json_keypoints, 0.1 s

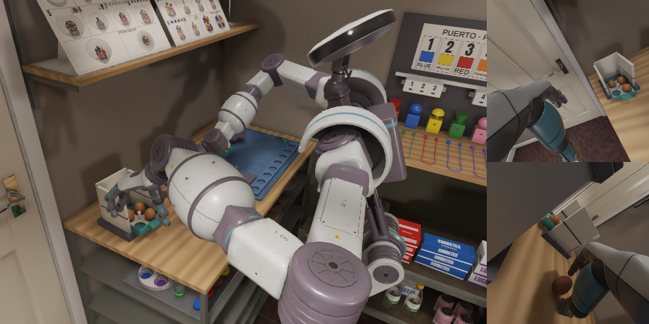R 711 -97 48, 45 0 -89, 50 83 26, 37, tips 22 18 153, 22 97 154, 9 54 92. L 547 417 305, 1 0 -100, -100 -1 -1, 119, tips 22 14 152, 30 -130 154, 6 -130 154. Base. Camera 94 1073 931, 23 -83 -51, -95 -29 5
{"right": {"points": [656.7, -97.0, 154.6, 697.2, -120.4, 40.4, 725.4, -73.1, 54.9], "thumb": [22.0, 18.4, 153.1], "index": [21.7, 97.1, 154.3], "middle": [9.0, 54.5, 92.4]}, "left": {"points": [545.8, 416.7, 424.8, 477.6, 416.6, 304.0, 616.6, 417.4, 305.6], "thumb": [21.5, 13.6, 151.9], "index": [29.9, -129.6, 153.6], "middle": [5.8, -130.2, 154.5]}, "base": [0.0, 0.0, 0.000]}

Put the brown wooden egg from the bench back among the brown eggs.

{"right": {"points": [674.6, -102.5, 162.3, 696.6, -119.7, 42.1, 729.1, -74.4, 55.2], "index": [21.3, 97.2, 154.3], "middle": [9.0, 54.5, 92.5]}, "left": {"points": [545.9, 417.0, 424.3, 477.7, 416.8, 303.6, 616.6, 417.7, 305.0]}, "base": [0.0, 0.1, 0.000]}
